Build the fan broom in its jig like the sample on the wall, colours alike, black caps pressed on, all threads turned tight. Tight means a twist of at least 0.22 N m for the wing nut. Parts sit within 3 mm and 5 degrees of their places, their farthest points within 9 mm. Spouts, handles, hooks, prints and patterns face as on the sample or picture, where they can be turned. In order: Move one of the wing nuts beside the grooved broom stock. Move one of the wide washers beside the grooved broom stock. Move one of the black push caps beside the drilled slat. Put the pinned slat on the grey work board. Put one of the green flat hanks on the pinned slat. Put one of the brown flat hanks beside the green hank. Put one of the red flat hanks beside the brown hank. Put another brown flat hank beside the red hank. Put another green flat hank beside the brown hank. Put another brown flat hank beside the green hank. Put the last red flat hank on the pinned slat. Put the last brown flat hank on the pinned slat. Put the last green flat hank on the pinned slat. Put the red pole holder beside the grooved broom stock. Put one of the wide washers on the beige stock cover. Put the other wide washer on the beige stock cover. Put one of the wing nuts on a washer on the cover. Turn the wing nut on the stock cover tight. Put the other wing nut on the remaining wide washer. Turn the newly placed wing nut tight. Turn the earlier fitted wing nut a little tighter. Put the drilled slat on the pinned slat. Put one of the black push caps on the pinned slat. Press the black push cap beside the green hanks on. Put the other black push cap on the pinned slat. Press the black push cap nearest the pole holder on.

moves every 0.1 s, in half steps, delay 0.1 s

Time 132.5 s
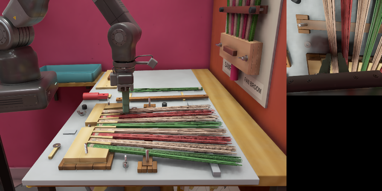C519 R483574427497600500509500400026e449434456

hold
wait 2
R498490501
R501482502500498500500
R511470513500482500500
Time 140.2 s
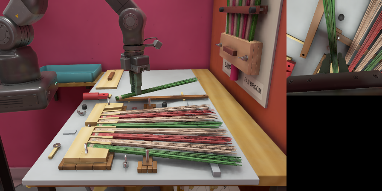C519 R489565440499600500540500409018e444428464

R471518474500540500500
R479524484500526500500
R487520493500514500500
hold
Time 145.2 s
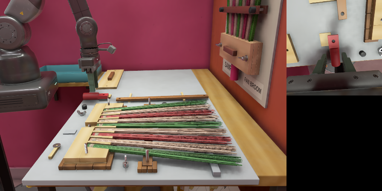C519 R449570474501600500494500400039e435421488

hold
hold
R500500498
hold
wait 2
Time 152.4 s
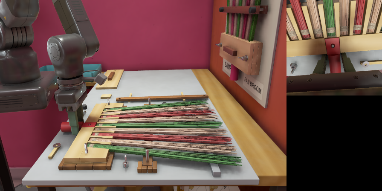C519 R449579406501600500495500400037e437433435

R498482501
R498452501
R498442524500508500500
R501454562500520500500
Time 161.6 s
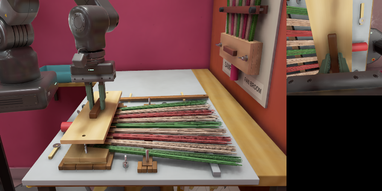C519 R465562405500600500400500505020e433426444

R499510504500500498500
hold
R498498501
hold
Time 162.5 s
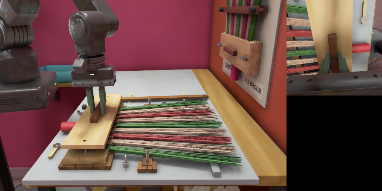C519 R465566405501600500400501505020e435428443

hold
hold
R498506501
R498514501
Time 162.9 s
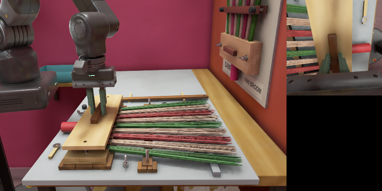C519 R465566405501600500400501505020e436428443

R498520501
R498518501
R498514501
R500508502
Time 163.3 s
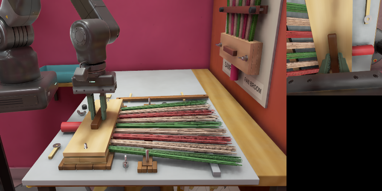C519 R465571405501600500400501505020e438430441

hold
hold
R498502501500500500510
hold
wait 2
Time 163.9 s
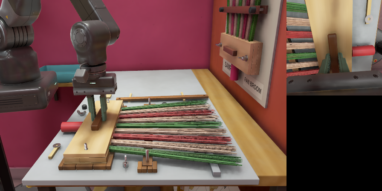C519 R465571405501600500400501505023e438431441

hold
hold
R500488502
R500470502
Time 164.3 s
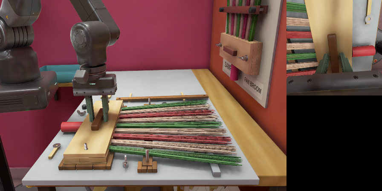C519 R465571405500600500400500505030e438430441

R508462518
R524466545
R538478571
R547486586
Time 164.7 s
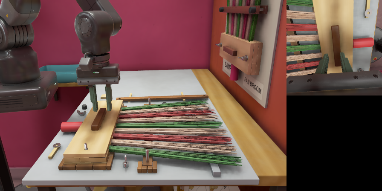C519 R470564414500600500400501505030e436426449

R549494591
R551500593
R551508591
R550516589
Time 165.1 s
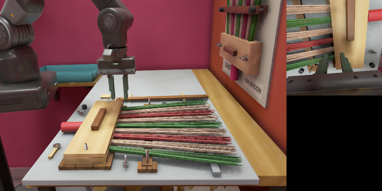C519 R481564433500600500400500505030e441426461

R543530577
R531542559
R518546535
R508540516
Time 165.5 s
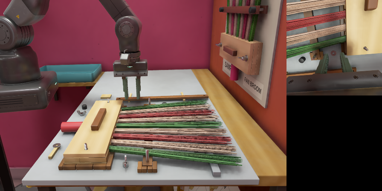C519 R489573446500600500400500505030e450432468

R500526506
R498510501
hold
hold
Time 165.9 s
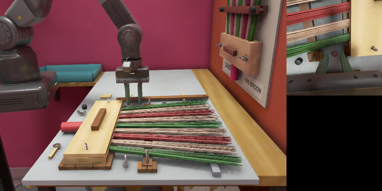C519 R489576446500600500400500505030e453435468

hold
R500508502
R501518504
R501520504
R500514502
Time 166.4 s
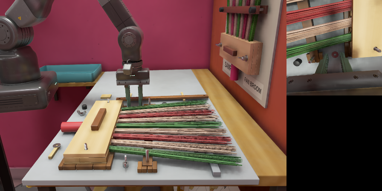C519 R490579447500600500400500505030e455437468

R498510500
R498508500
R498506501
hold
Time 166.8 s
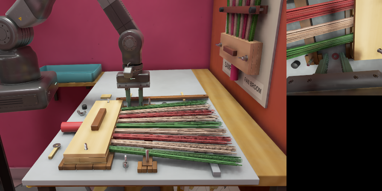C519 R490581447500600500400500505030e456438468

hold
R498502501500500500471
hold
hold
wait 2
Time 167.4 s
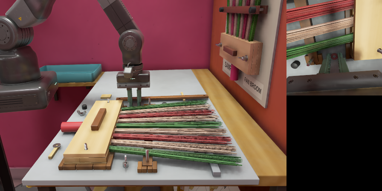C519 R490581447500600500400500505018e456438468

hold
R498498501
R498488501
R498468501
R494446499
R484428496
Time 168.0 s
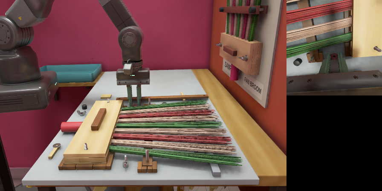C519 R489575447500600500400500505018e452434468

R471418493
R452428488
R428456482
R422482481
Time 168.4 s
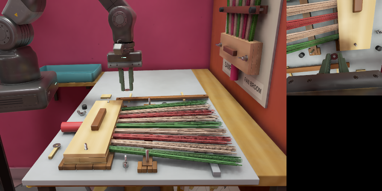C519 R480561444501600500400501505018e438423468

R428498482
R445508488
R463514493
R481512495
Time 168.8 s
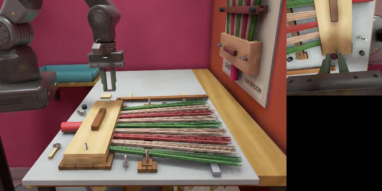C519 R468562441500600500400500505018e434420466

R492506498
hold
hold
R501512504
R502522509
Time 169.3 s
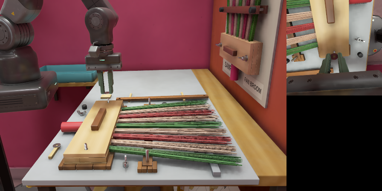C519 R467563441500600500400500505018e435421465

R500522506
R499514504
hold
hold
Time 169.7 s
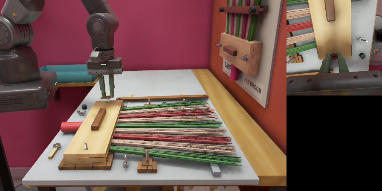C519 R467567442500600500400500505018e438424465

hold
R496500499
R496502499
R498506500
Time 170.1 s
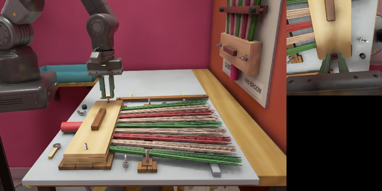C519 R467568442500600500400500505018e438424465

R498508501
hold
hold
hold
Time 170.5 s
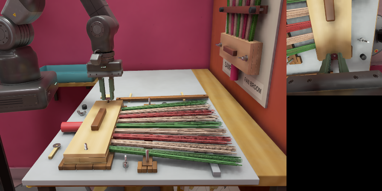C519 R467569442500600500400500505018e440424465

R498508500
R500514500
R500514502
R498508501
hold
